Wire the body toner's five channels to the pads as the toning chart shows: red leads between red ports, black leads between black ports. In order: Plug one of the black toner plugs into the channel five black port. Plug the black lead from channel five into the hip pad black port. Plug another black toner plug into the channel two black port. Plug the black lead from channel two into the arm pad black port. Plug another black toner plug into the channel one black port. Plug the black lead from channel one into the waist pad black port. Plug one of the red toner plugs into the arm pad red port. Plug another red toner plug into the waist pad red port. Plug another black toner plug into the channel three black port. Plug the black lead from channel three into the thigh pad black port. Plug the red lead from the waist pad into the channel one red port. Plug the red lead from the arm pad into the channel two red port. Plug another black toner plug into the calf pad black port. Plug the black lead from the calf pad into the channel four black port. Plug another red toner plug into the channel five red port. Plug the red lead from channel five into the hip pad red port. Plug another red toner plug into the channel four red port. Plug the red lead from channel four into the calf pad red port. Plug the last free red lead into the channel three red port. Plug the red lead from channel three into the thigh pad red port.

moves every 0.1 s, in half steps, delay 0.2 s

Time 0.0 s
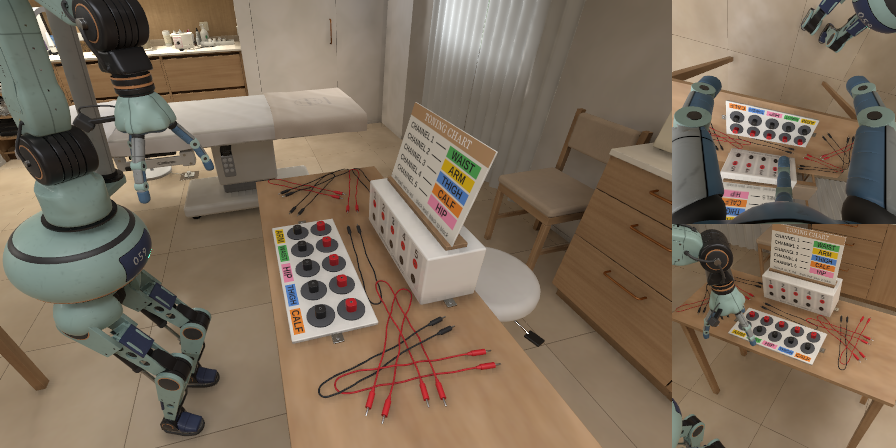C535 R417572396501600500502500600142t500418647i571541647m429541647e345486440

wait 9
Rt500501500i499500500m501500500
R500498500t500512500i490494500m510494500
R500496500
Rt500510499i491495499m509495499
Rt500507499i491495499m509495499
Rt500506500i490495500m510495500
Rt500505500i490494500m510494500
Rt500506500i489494500m511494500
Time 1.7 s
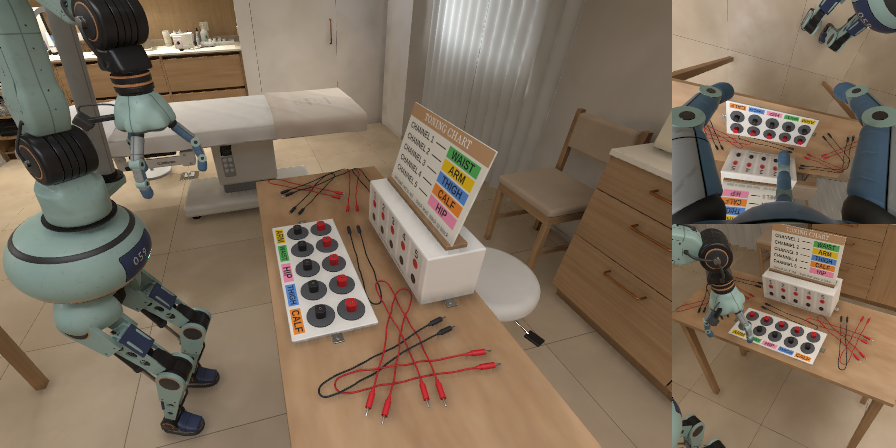C535 R417571396501600500502500600114t500434646i556532646m444532646e345486440

Rt500507500i490494500m510494500
Rt500508500i490494499m510494499 B502499501
Rt500509500i490494495m510494495 B508494506
Rt500509500i490494491m510494491 B518488512
Rt500509500i488493488m512493488 B527482518
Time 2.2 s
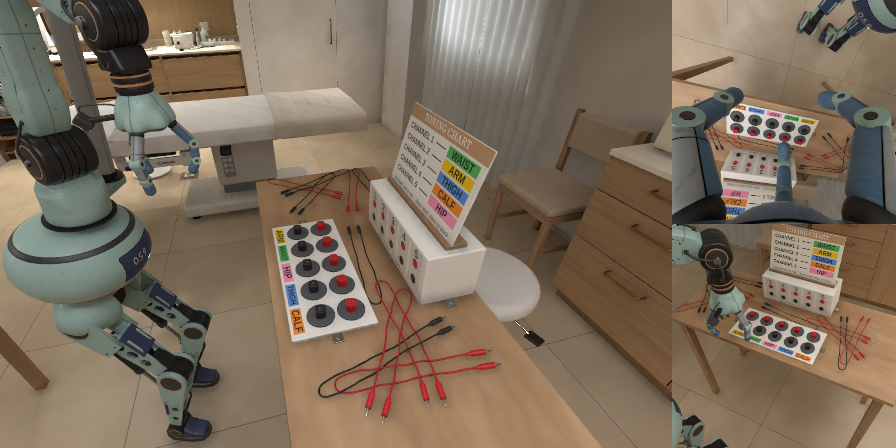C535 R418571396501600500502500600083t500444647i540523646m460523646e346486439

Rt500511495i489494491m510494491 B535476523
Rt500512492i490494495m510494495 B542472527
Rt500512489i492495498m509495498 B546470530
Rt500513490m505497499 B549469532
Rt500509494i495497500m505497500 B551467534
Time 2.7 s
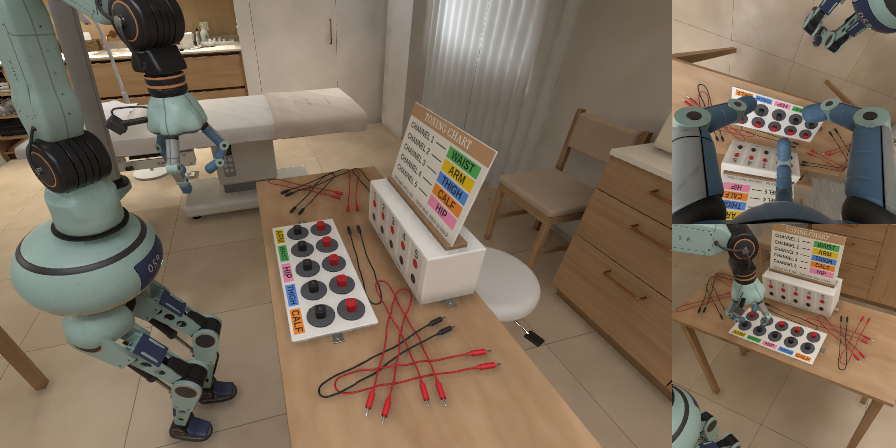C535 R439571390501600500494500600046t500462640i523514633m476514633e366486426

Rt500507498i496498500m504497500 B550467533
Rt500505500 B547470531
Rt500505500i498499500m502499500 B543472528
Rt500507500 B537476524
Rt500505498i496498497m504498497 B530480520
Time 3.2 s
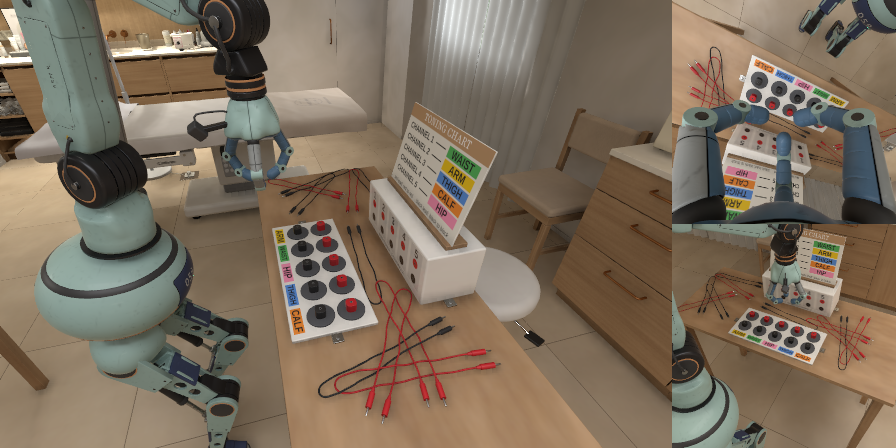C535 R474572385501600500481500598025t500476633i517510633m483509633e394486412

Rt500503500i499500500m501500500 B521486514
Rt500503498i495497497m505497497 B511492508
Rt500501500i500499500m501500500
Ri502501501m498501501
Rt500499501
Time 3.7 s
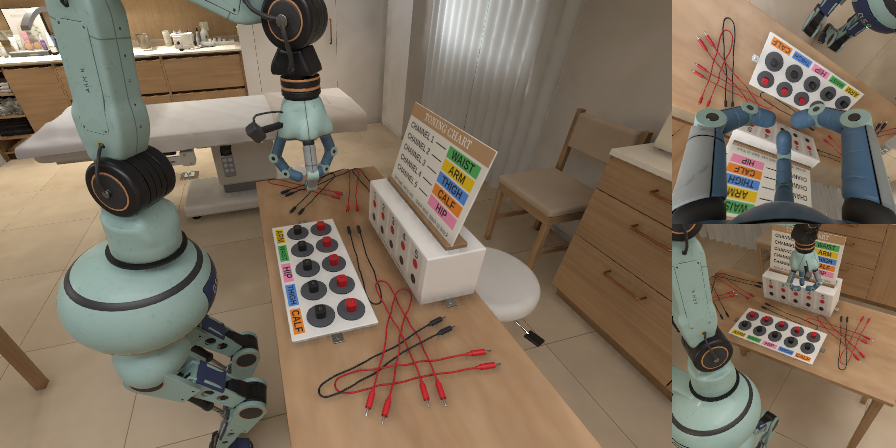C535 R487572385501600500476500597016t500482631i513507631m487507631e405486408

hold
hold
R517534535508520504500
R531568571514540509500
R539582583516548509500
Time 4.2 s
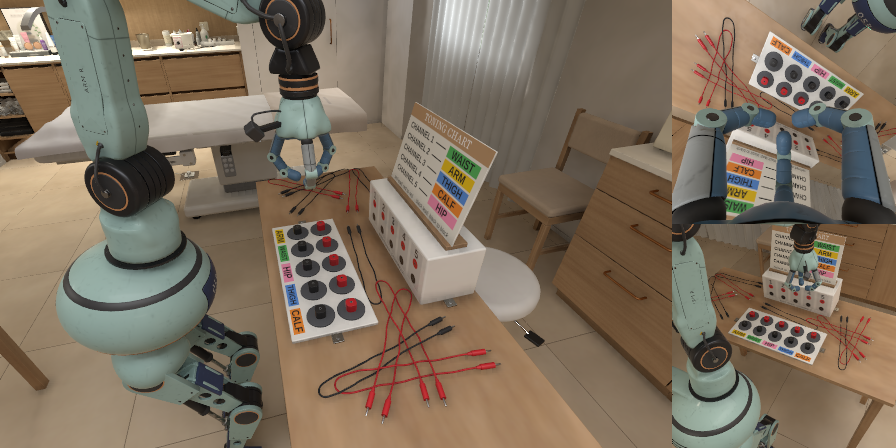C535 R487572386501600501478499598021t500482632i516509632m484509632e407486407

R537580585516548509500
R533580587516548509500
R533580587514550509500
R533578587514550509500
R535578587514550509500
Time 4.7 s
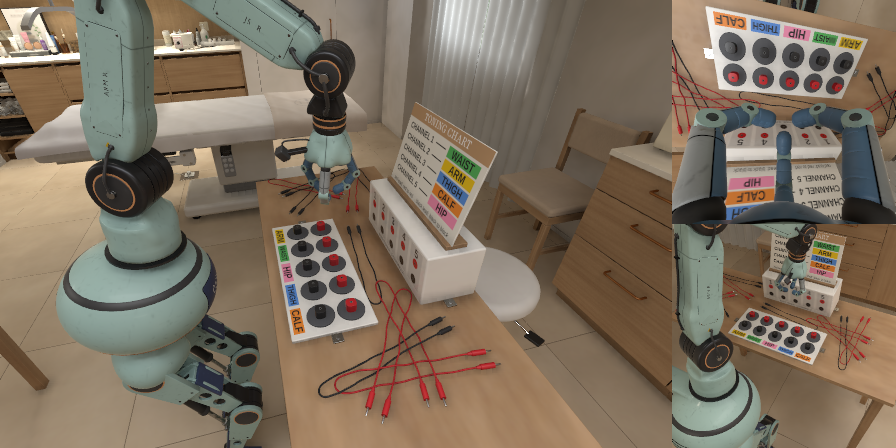C535 R496594409495599516523486596021t500482632i516509632m484509632e426491406

R533578587512548508500
R531580589512550508500
R531578589512550508500
R533578587512550506500
R535580585510548506500
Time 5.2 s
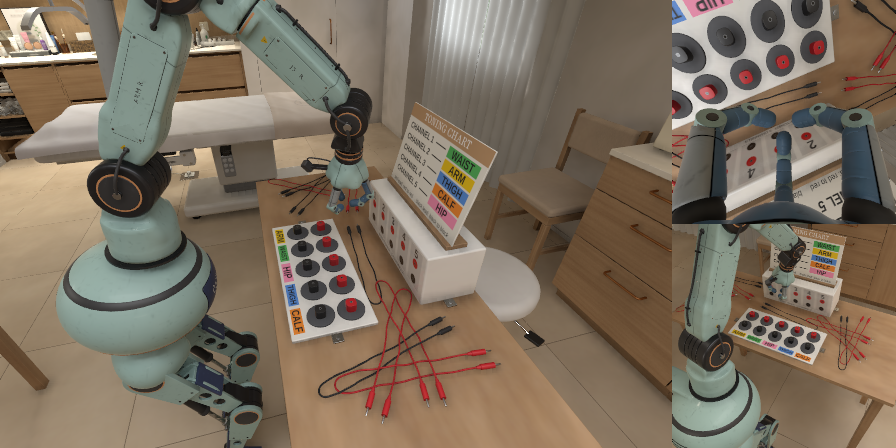C535 R506616434496596528565481574021t500482632i516509632m484509632e444500412

R533580581508544506500
R530572565506536504500
R522560549504528502500
R513540530502518500500
R505520514502508500500
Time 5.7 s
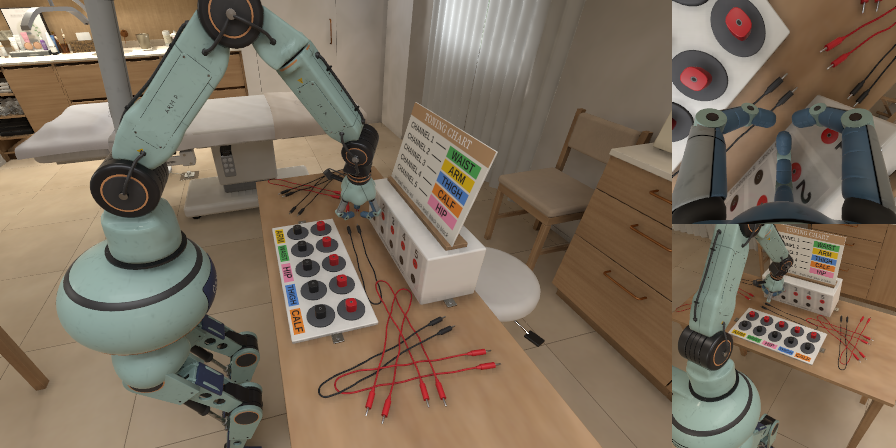C535 R515637455502594535589482542021t500482632i516509632m484509632e459513420

hold
hold
R502500500
hold
hold
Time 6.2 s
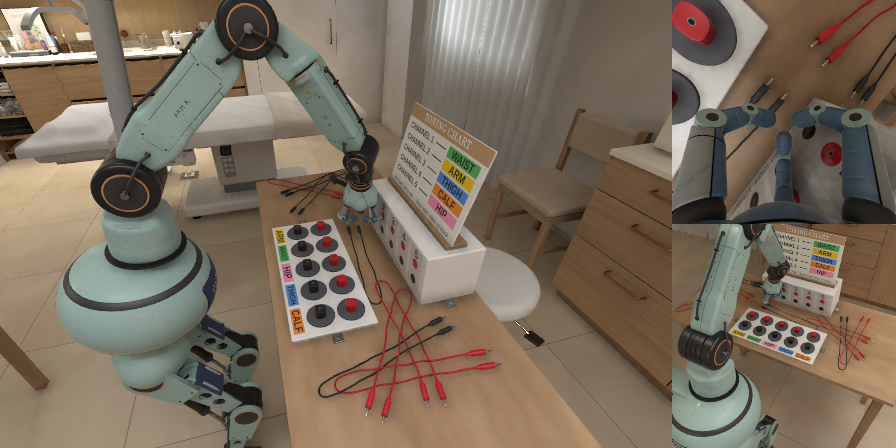C535 R516641458504593536591482537021t500482632i516509632m484509632e461515422

R502510492500502498500
R505520484500502496500
R503526484500500496500
R500528488498500496500
R500528492
R502526496
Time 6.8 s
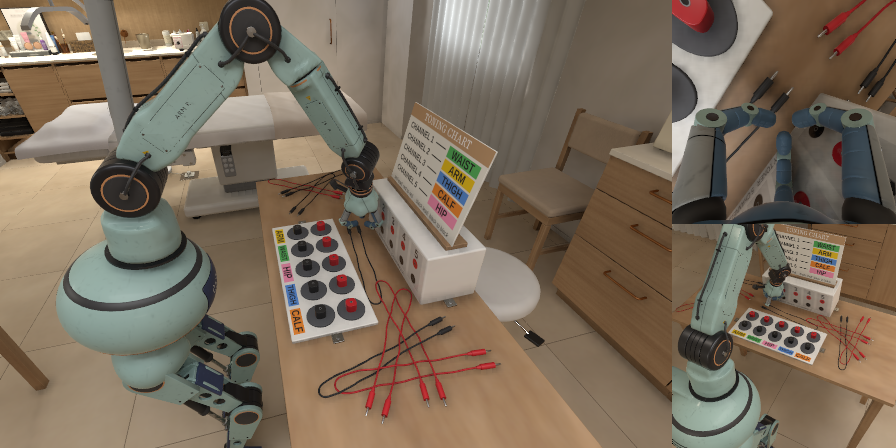C535 R517645455506593536591480536021t500482632i516509632m484509632e463517421

R500522498
R500516500500500498500
R498508506
R496502512
R495500514
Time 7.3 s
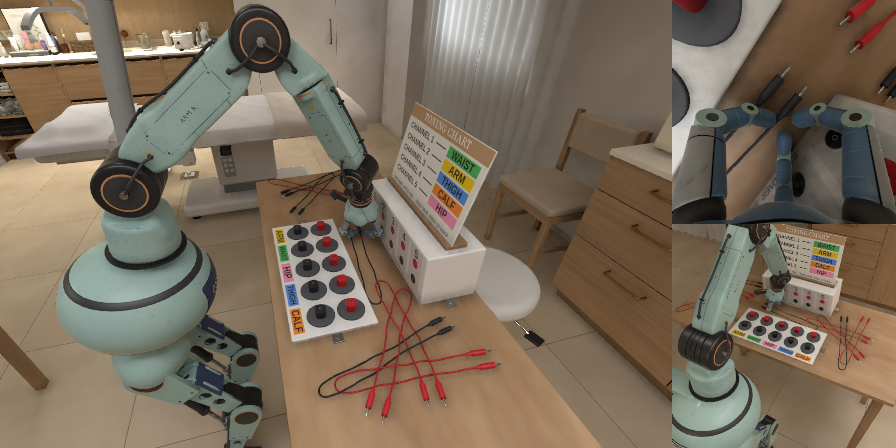C535 R517651454508593535591479536021t500482632i516509632m484509632e466520422

R495500514
R495502514
R496506510
R498510506
R500510502
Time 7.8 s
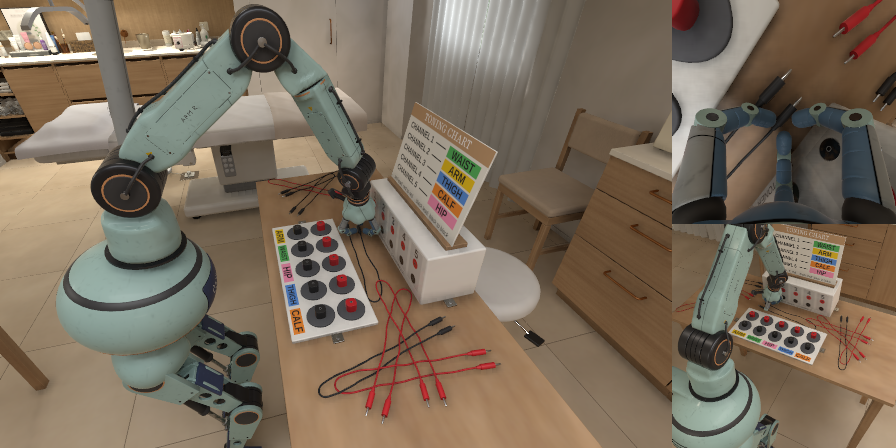C535 R516651458508593535591479536021t500482632i516509632m484509632e465520424

R500510500
Rt500500501i500500502
hold
hold
hold
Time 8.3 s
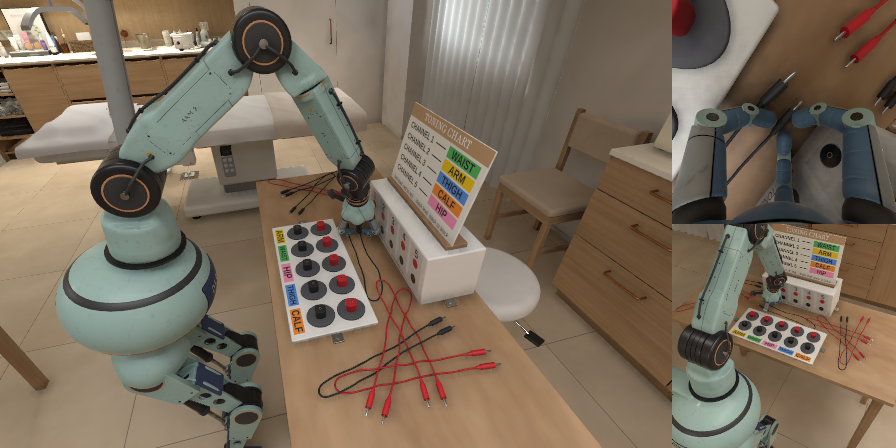C535 R515652458508593535591479536020t500482632i516509631m484509632e466521424

R500504502t500499501i499501503
R498502502
R498506502t500498501
R500510502
R500510500t500504501i496498502m504498501
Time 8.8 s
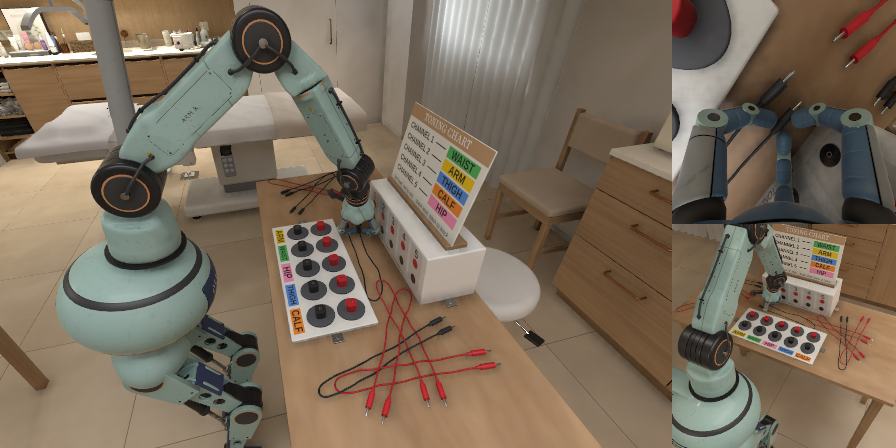C535 R515652459508593535591479536020t500482633i515509632m484509632e465520424

Rt500505500i496498501m504498500
Rt500505500m504497500
Rt500505500i496498501m505497500
Rt500504500i496498501m500500499
Rt500500499m500500499
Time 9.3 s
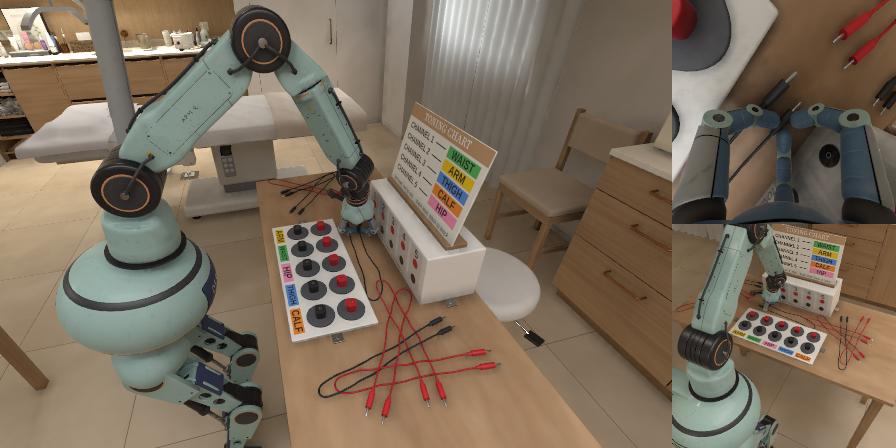C535 R515652459508593536591479536013t500487633i514508632m488507633e465520424

Rt500499499m499500499
hold
Ri500500501
Rt500503498i497498499m503498498
Rt500505497i495497497m506496496
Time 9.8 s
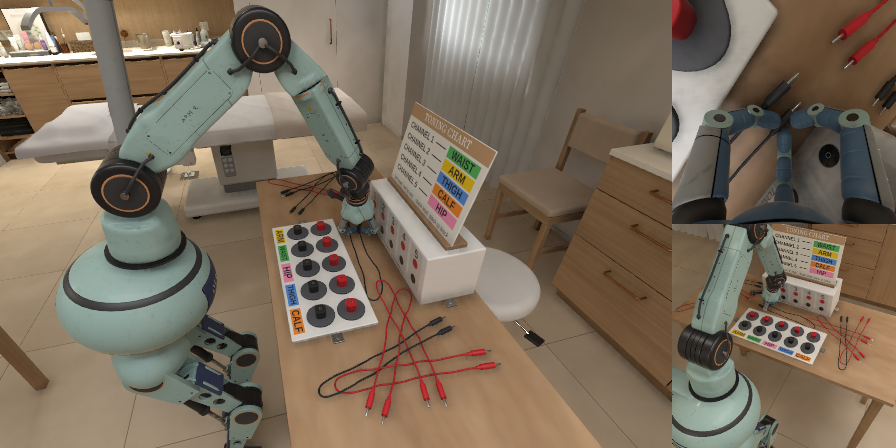C535 R515652459508593536591479536014t500487633i514508632m487508633e465520424

Rt500505497i493496497m506496496
R500506498
R500496494
R502482490m505495496
R503468484t500504498i500500501m505496497
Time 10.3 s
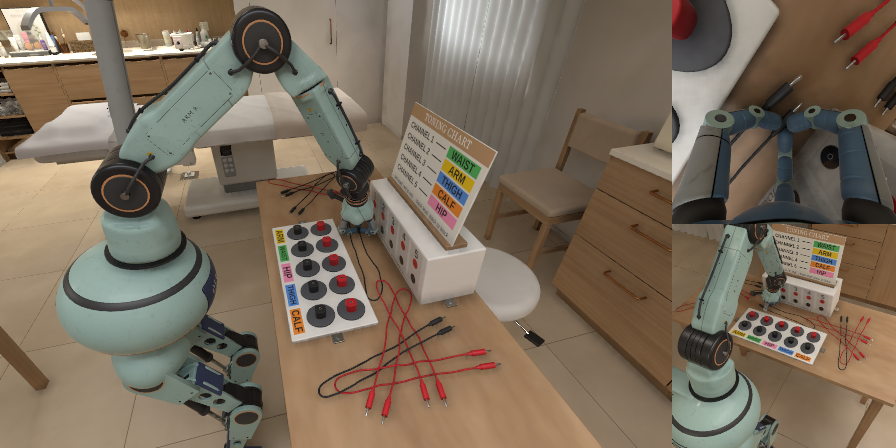C535 R515652458508593535591479536008t500488632i509505628m489508632e465520423

R503458480t500503498i501501502m504496497
R503452478
R503452478
R500472488
R500490496
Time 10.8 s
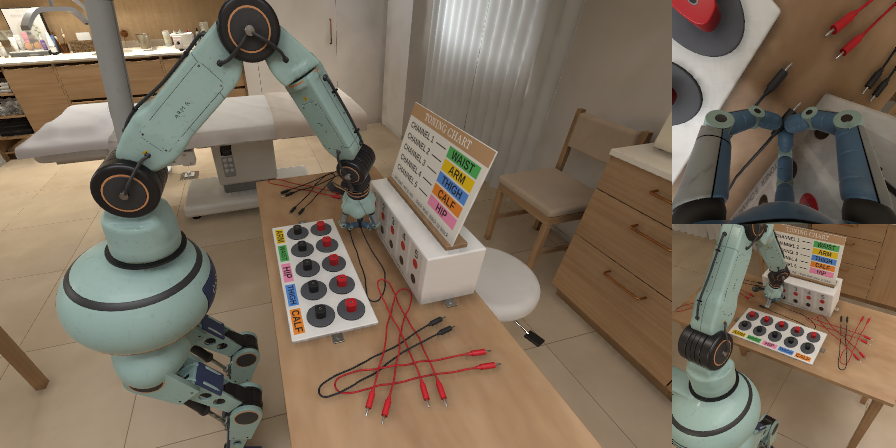C535 R516642453508593535591479536008t500488632i509505629m489508632e459513419

hold
hold
hold
hold
hold
hold
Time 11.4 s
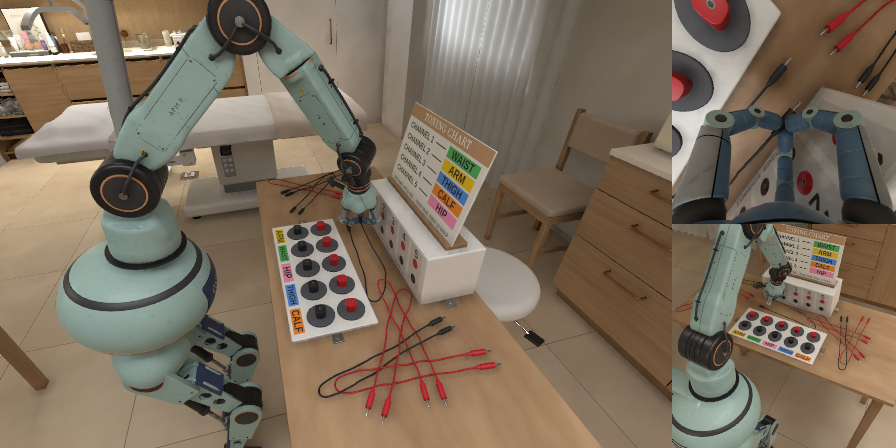C535 R516639452508593535591479536008t500488632i509505630m490508632e459512419

R499464466510518498500i500499500m503496498
R500430434522536495500
R503426418526546493500
R513444414526550491500t500504498i499500499m504496497
R519466415526552491500i498499499
R521488417524552493500i499500499
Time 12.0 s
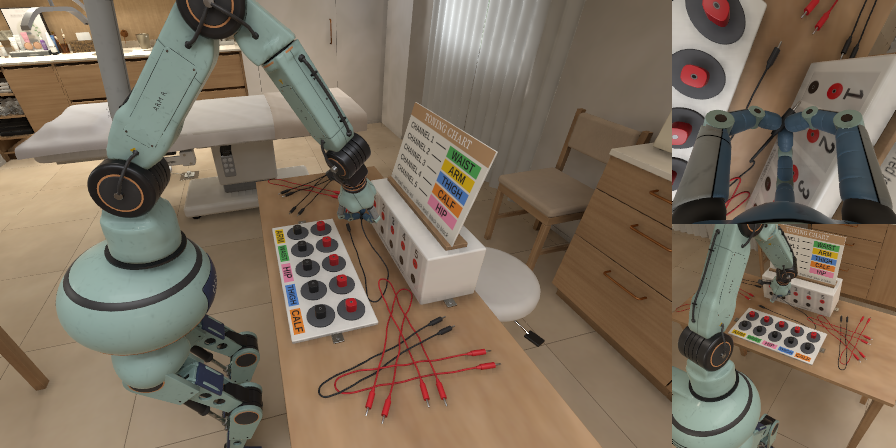C535 R517625436526585546595470501007t500488632i509505629m490508632e449502408

R519504417522552493500t500504497
R517516415520554491500i499500500m505495496
R517534415520556493500
R517552417518554495500t500505497i498499500m506494496
R525566421514554493500
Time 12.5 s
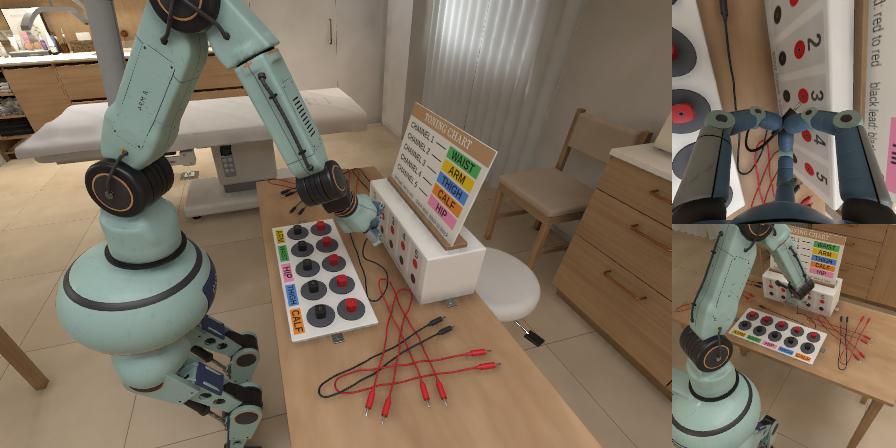C535 R523625414553573544583469453006t500489632i508505628m490508632e451504398

R531570427512554492500
R532566443508546494500
R531556461504534494500
R523538481502522496500
R512518494502510498500i501500501m506494495
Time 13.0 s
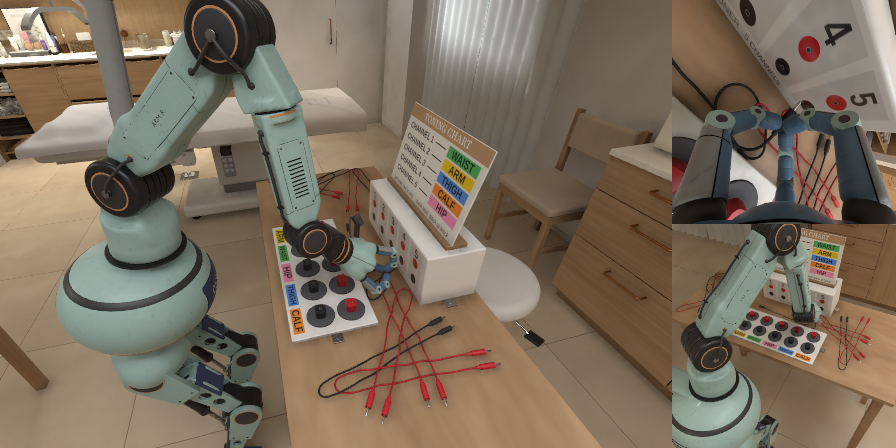C535 R531642394573565523550473418005t500489633i506504628m490508633e466519391

R504508500m505494495
Rt500504498i503501502m504495496
hold
Ri502501502m504494496
hold
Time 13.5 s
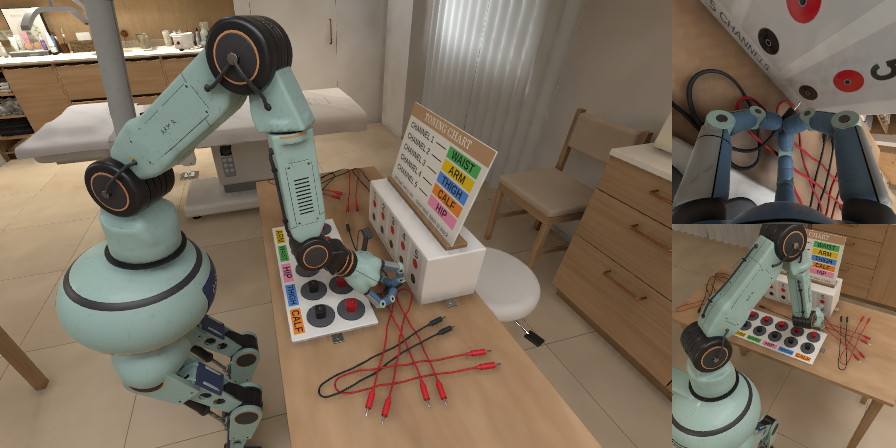C535 R533646392575563519544473414006t500489633i508504629m490508633e468522391

hold
hold
hold
R510492504
R516486507i499500500
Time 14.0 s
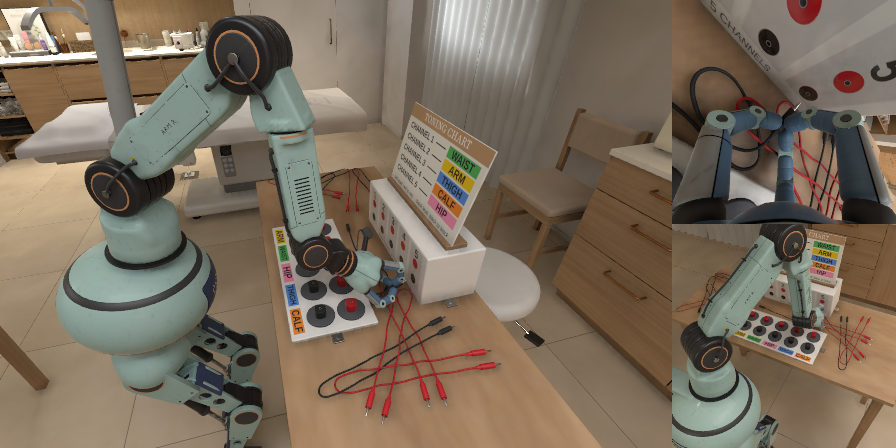C535 R533646392575563519544474414007t500489633i509505630m490508633e468522391

R516494503
R514504499
R510508496
R508508498
R508502500
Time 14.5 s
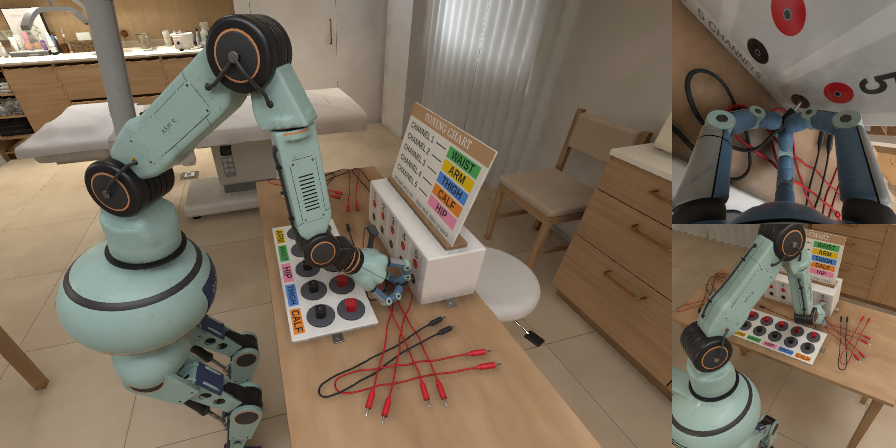C535 R537645393575563519544474414007t500488633i508505630m490508633e468522391

R506498500498500498500
R504494502496496492500
R504492504494494488500t500505497m505494495
R504490502491492486500t500505496m506494494
R504488502491490484500t500506496i499499499
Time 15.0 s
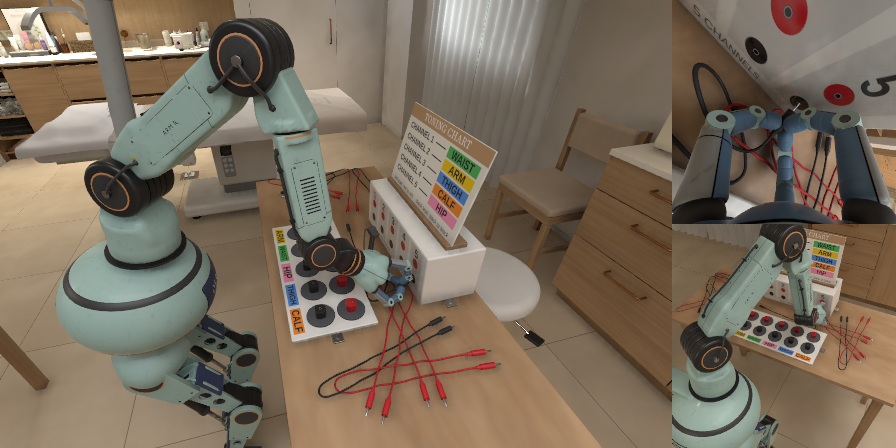C535 R537645393577560519545469416006t500488633i508505629m489508633e469523391

R504488504493490484500
R506488504493492484500
R508490504494496490500m507494495
R508494502
R508498502
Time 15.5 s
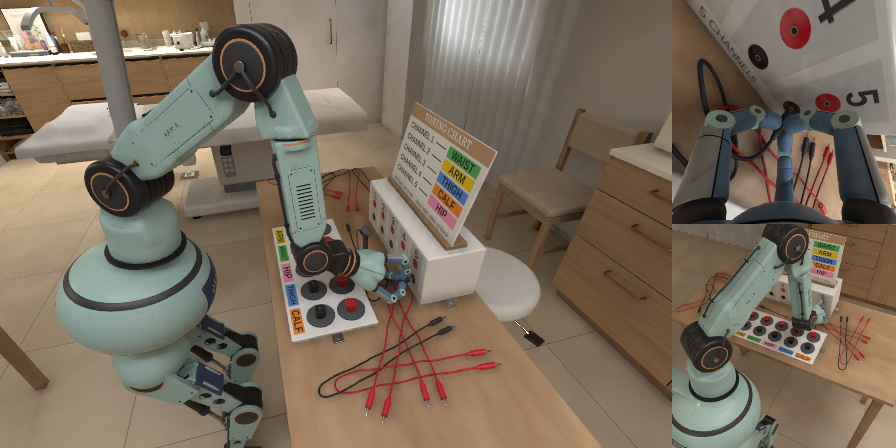C535 R538642394583552521546457422006t500488633i507504629m489508633e470524390

R508502502
hold
hold
hold
R506500502t500511493i494496495m513491490
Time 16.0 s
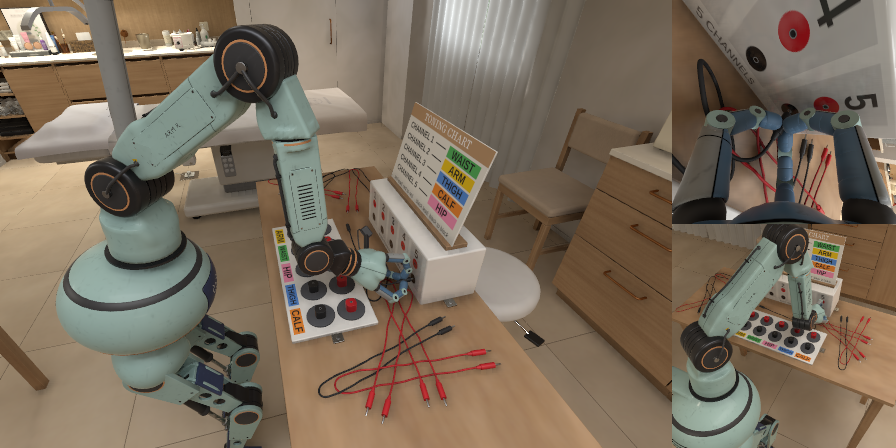C535 R539642394583552521546457422006t500489633i507504629m489508633e470525391

R510500502t500514490i490494492m517489486
Rt500509493i495497496m512491490
Rt500500497i503502502m503496496
Rt500494500i509506506m497500500
Rt500494500i511507506m496501500
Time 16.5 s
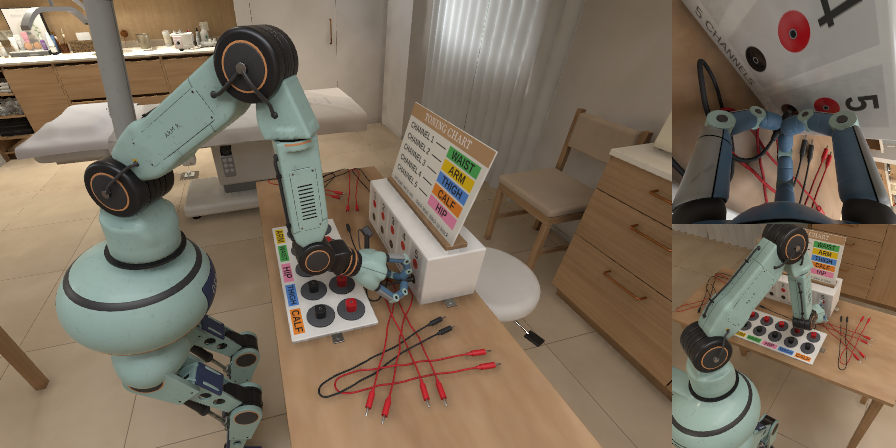C535 R539642394583552521546457422006t500488632i506503627m489507632e470525391

Rt500495501i508505504m495502501
Rm497501501
Rt500500501m499500500
R500500500t500501500i504502502
R486504497
R474508495i504502502
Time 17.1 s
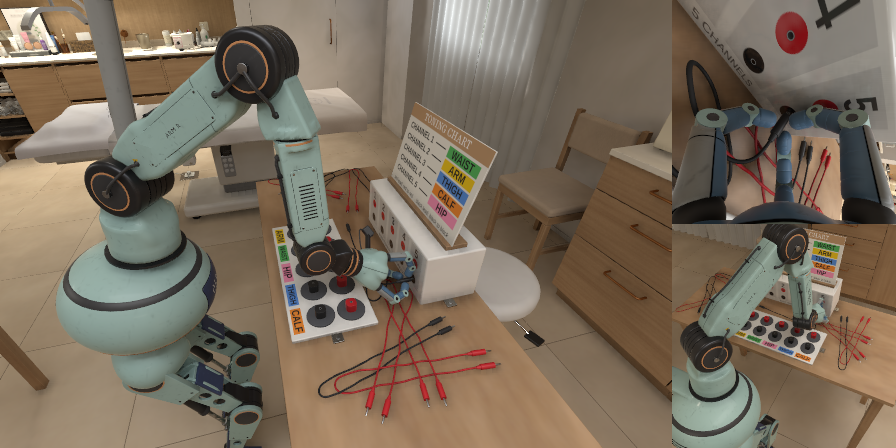C535 R540642394583551521546457422018t500482633i513508631m484509632e470525391

R480506495i501500500
Ri499499499
hold
Rt500505500i495497500m504498500
hold
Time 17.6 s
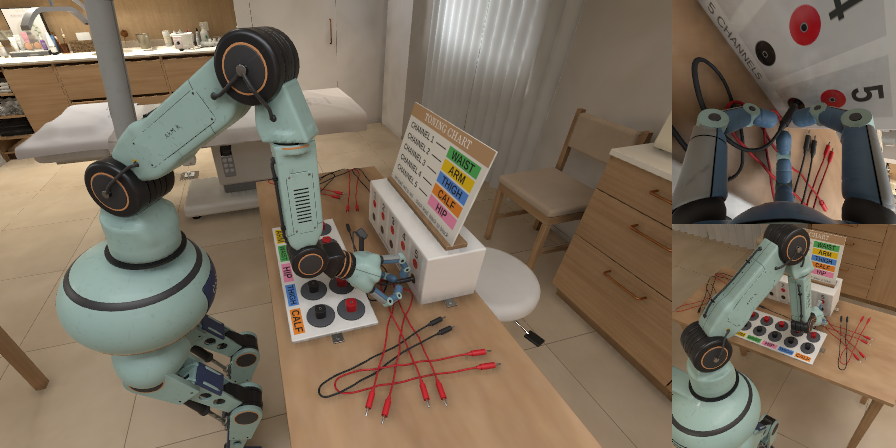C535 R536643393583551521546457422019t500483632i516509632m484509632e470525390

Rt500504500i496498500m504498500
Rt500504500i495497500m504498500
Rt500504500i495497500m504498500
Rt500504500i500500499m504498500
Rt500504497i494497495m506497496
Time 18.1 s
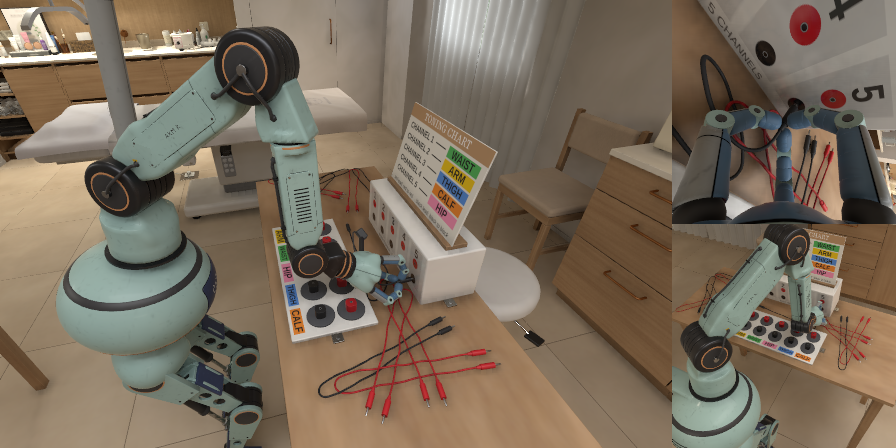C535 R536643393583551521546457422007t500490633i510506634m489506633e470525390

Rt500505497i492496495m507496495
Rt500505496
R504500502t500506496i492495495m508495494
R510500502i491495494
R516500503t500507495m510495493
R522500505i490494494m510494492
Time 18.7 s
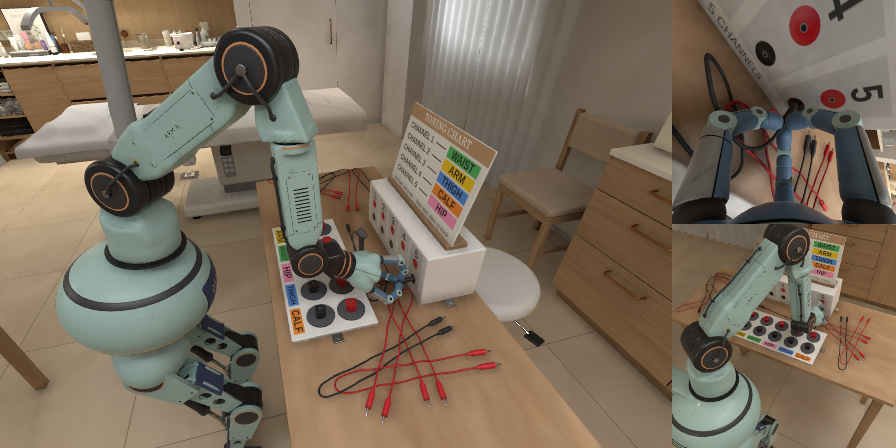C535 R536643393583552521546457422006t500490633i509505632m490506633e470525390

R526500507t500508495m511494492
R526500507t500509494i489494493m512494491
R526502505t500510494i489494493m513494491
R520504505m514494491
Rt500511493i488493492m515493490
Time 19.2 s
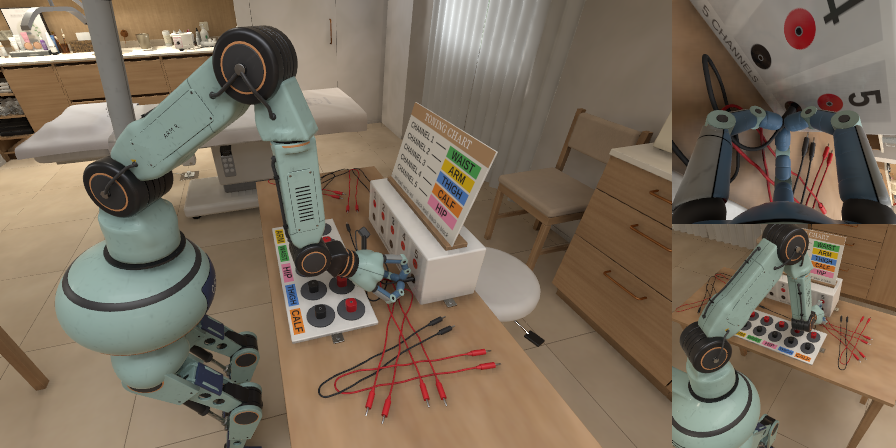C535 R538643394583552521546458422006t500489633i508505631m489505633e471525390

R518504505
R506504502t500512493i487492491m516493489
R496504498
R498504500t500507495i491495494m511495492
R502502500t500499497i500500498m502500496
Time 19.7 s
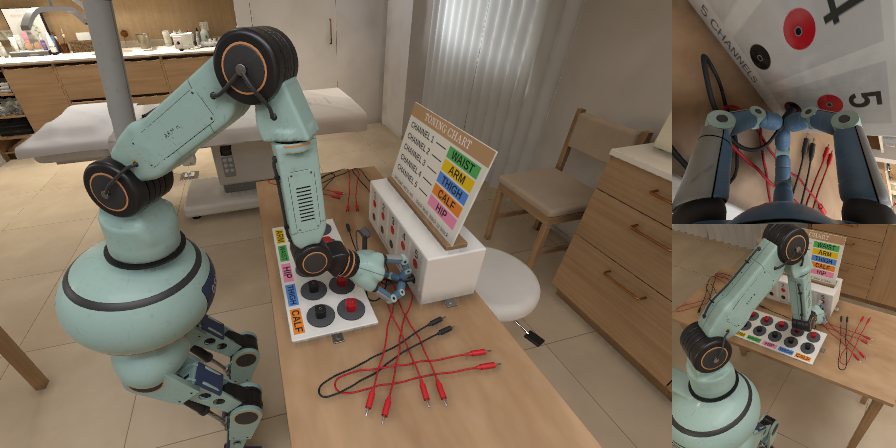C535 R538643394583551521546457422006t500489633i508505631m489505633e471525390

R504502500t500493500i507504501m495503499
Rt500492500i508505502m494504500
R494492500t500493501i508505503m494504501
R486484497t500497500i503502501m497502500
R486482497m500501500
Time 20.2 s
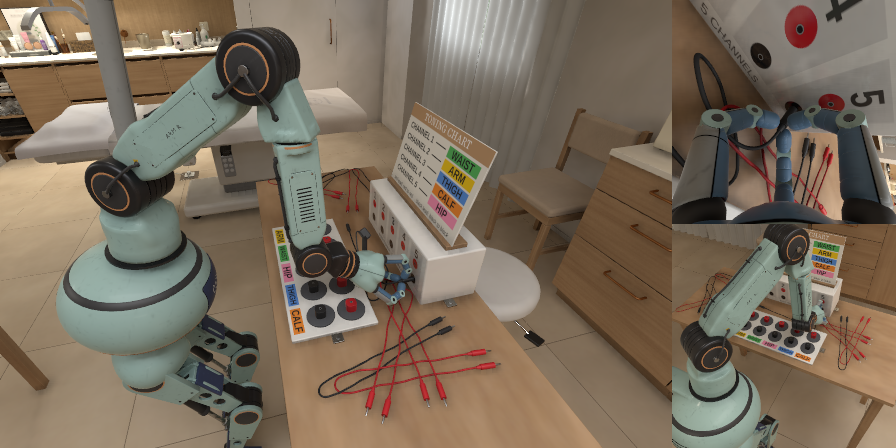C535 R537642394583552521546457422020t500482633i515509633m484509633e470525390

R490488498
R496494498t500501500
hold
hold
hold
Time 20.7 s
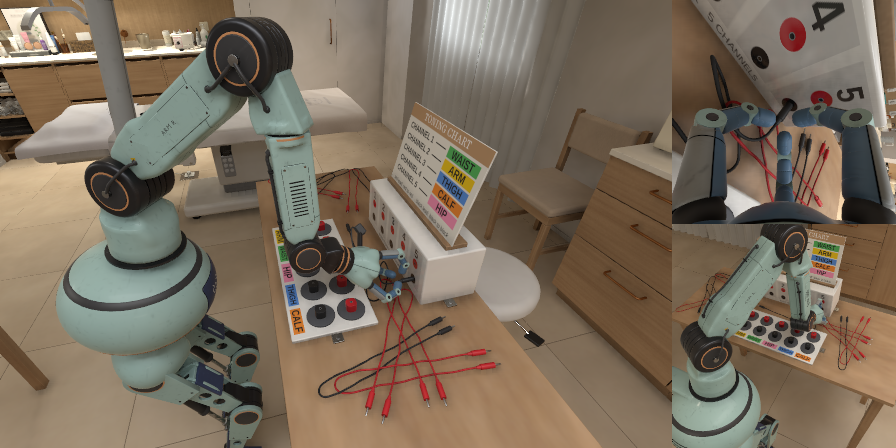C535 R535640393583552521546457422021t500481633i516509633m484510633e468522390

R490488498t500497500i502501500m497501500
R480472499500496502500
R473448521500482510500
R470432547499466518500
R470442561495460526500
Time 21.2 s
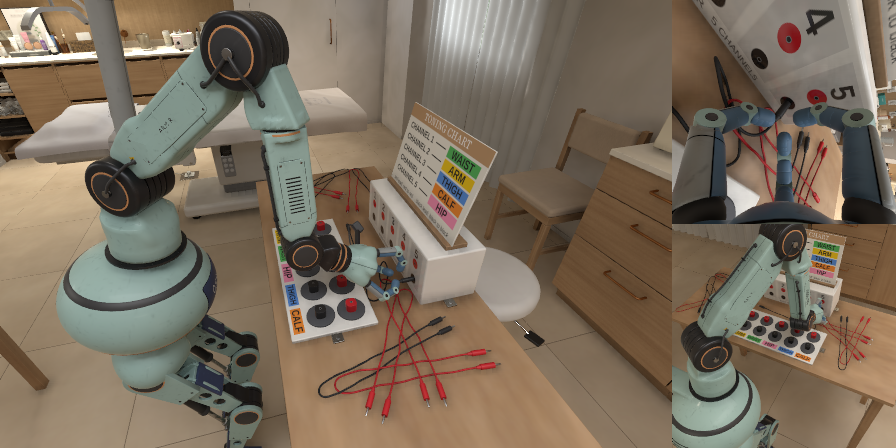C535 R532635394582553523549458424025t500479633i518510633m482510633e462515390

R473464567491458530500
R477482567487460530500
R480490565485462527500
R479494567483464525500
R477498567483466525500
